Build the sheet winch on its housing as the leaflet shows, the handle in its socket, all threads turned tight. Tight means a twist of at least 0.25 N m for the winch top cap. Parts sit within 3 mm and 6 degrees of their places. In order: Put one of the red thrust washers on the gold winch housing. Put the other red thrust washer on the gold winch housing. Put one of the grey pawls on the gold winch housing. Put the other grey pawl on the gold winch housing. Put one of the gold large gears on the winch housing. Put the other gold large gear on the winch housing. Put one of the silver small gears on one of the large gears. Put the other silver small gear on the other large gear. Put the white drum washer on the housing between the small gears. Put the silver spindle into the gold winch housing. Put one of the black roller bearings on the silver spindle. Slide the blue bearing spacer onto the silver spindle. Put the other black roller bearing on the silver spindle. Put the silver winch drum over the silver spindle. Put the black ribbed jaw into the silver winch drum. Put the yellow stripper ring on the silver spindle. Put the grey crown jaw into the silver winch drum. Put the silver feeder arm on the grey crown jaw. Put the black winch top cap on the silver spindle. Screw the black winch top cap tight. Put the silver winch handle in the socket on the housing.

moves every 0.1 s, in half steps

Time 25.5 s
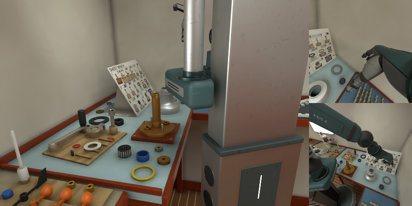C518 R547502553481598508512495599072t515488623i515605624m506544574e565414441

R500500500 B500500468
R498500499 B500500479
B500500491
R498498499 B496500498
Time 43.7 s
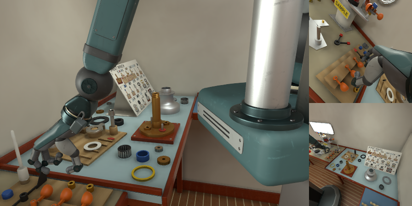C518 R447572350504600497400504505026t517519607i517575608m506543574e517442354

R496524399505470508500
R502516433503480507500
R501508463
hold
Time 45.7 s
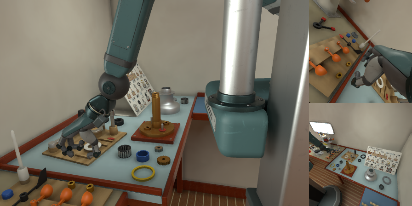C518 R452576379500600500401500517026t517519607i517575608m506543574e520445370

B548500501
B556500501
B562500501
B566500501
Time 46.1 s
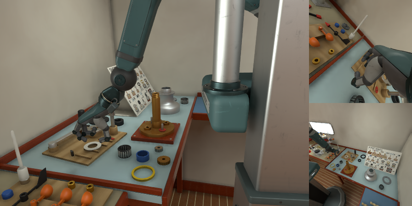C518 R454576403500600500401500516026t517519607i517575608m506543574e523445392

B568500501
B567500501
B563500500
B558500500
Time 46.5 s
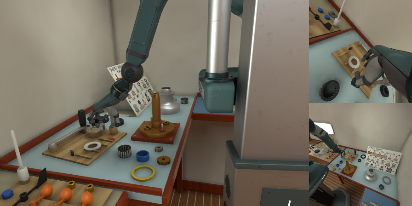C518 R458576430500600500401500516026t517519607i517575608m506543574e526445419

B550500501
B541500501
B529500500
B517500500
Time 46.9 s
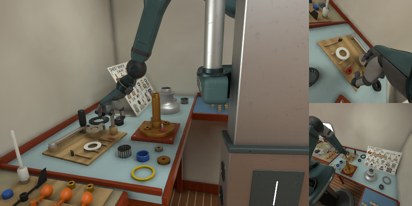C518 R459576445500600500401500516026t517519607i517575608m506543574e528445437

hold
hold
hold
hold
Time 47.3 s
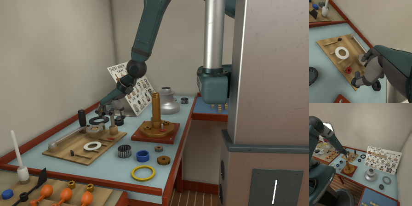C518 R459576446500600500401500516026t517519607i517575608m506543574e528445438

hold
hold
hold
R501510503
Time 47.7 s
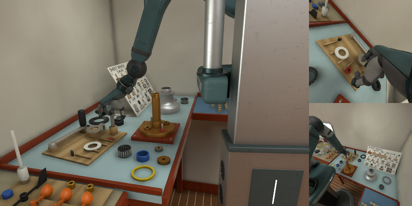C518 R459576446500600500401500516026t517519607i517575608m506543574e528445438

R504524505
R503542507500502500500
R504554505
R504548505
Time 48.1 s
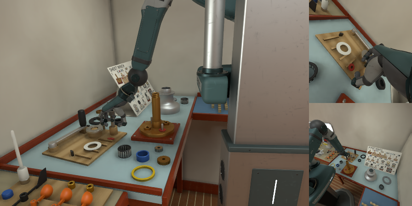C518 R460586447500600500401500517026t517519607i517575608m506543574e524451440

R503534502
R502516501
hold
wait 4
R498500499
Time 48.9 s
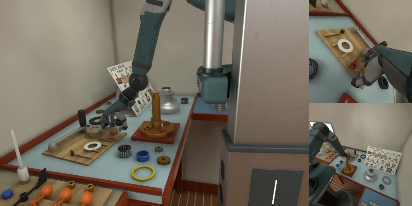C518 R460589447500600500401500517026t517519607i517575608m506543574e522454440

hold
hold
hold
R505502489491510499500
R508506476483520501500
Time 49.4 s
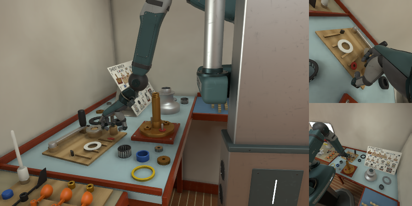C518 R460589446500600498402501519026t517519607i517575608m506543574e522454440

R511512474476530501500
R515514479469538500500
R513514487468544499500
R508512491468544499500
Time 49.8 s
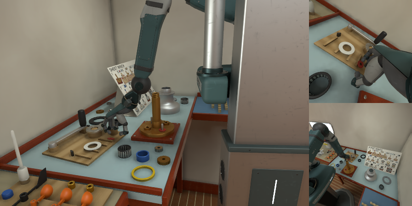C518 R462591441496598478410507543026t517519607i517575608m506543574e521456439

R502510497472540499500
R497508501479532499500
R495510504488520500500
R498516503496508500500
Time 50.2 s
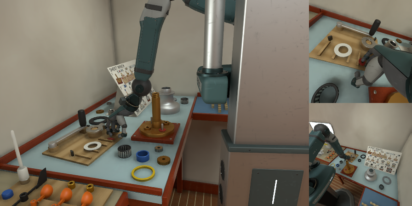C518 R462593440490593465422515561026t517519607i517575608m506543574e520458439

R500518500
R500514500500500500500
R501510503
R504510505500502500500t499500500
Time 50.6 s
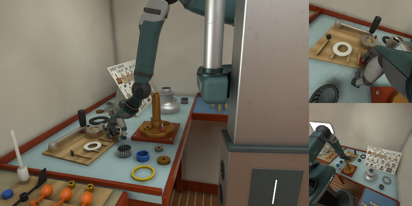C518 R462596441490593464423515562025t517519607i517574607m506543574e518460440

R506512506i499501501
R506512506
hold
Ri499504503
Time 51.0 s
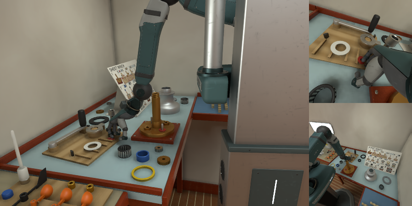C518 R462597442489593464424515563024t516519606i517573606m506543574e518461441

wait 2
Ri498505503
hold
R502504497i498506504
R502496497
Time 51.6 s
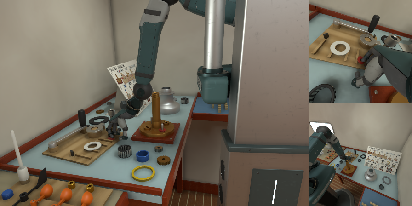C518 R462597442489593465423515563025t516519607i516574607m506543574e518461441

R503488495
R504480493i499504502
R515470488504490500500i500501500
R527464479514478504500i500497498
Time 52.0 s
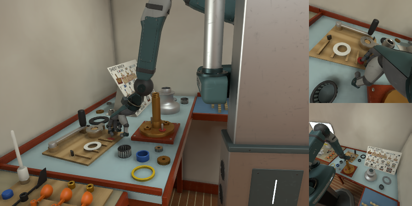C518 R465592440491594466421513559028t516519607i515579610m506543574e520457440

R526466476520468505500i501496498
R508468486527460505500
R483474504532454501500i500499499
R466486524535454496500
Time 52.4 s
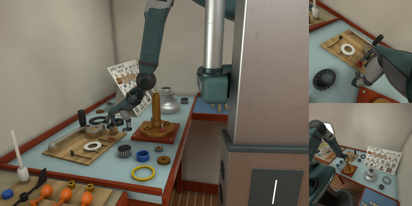C518 R465586440496599484406502535026t516519607i516575608m506543574e523451438

R465502535531462496500
R472516534525472497500
R485518524515482498500
R495510511508492498500
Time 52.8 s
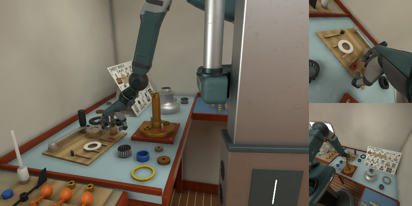C518 R460589447500600500402500517026t516519606i516575608m506543574e522454440

hold
hold
R501502494492510502500
R504504486483522504500
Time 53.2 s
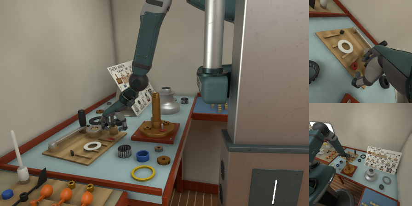C518 R460589446499600496402500521026t516519606i516575608m506543574e522454440

R511510479475532503500
R517514476470538503500
R516514482467542501500
R511514490469542497500
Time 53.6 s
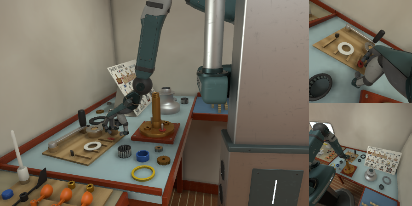C518 R463591441494597476412506547026t516519606i516575608m506543574e521456439

R504512498472538497500
R498508503478534498500
R498512503487522499500
R501518503494510499500
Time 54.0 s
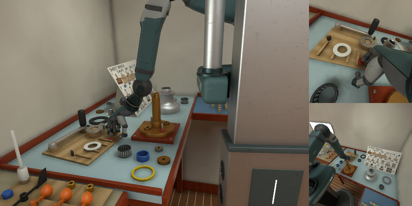C518 R463594441489593464423515562026t516519606i516575608m506543574e520458440

R499518502
R499514502
R502510504
R504508505
